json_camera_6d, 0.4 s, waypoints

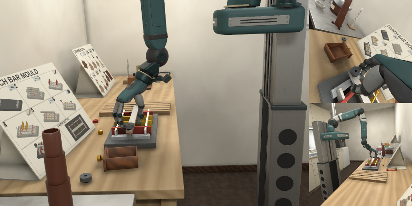R -79 62 1056, 4 97 25, -91 14 -40, 42, tips 15 20 124, 25 79 126, 6 73 125. Base. Camera 412, -5 -96 -26
{"arm": {"position": [-0.079, 0.062, 1.056], "rotation": [0.422, 0.213, -0.881, -0.905, 0.144, -0.399], "gripper": 0.042, "thumb": [0.015, 0.020, 0.124], "index": [0.025, 0.079, 0.126], "middle": [0.006, 0.073, 0.125]}, "base": [0.000, 0.000, 0.000]}

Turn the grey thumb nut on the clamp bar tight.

{"arm": {"position": [-0.075, 0.059, 1.068], "rotation": [0.411, 0.216, -0.886, -0.911, 0.142, -0.387], "gripper": 0.039, "thumb": [0.016, 0.019, 0.124], "index": [0.023, 0.071, 0.125], "middle": [0.007, 0.074, 0.125]}, "base": [0.000, 0.000, 0.000]}
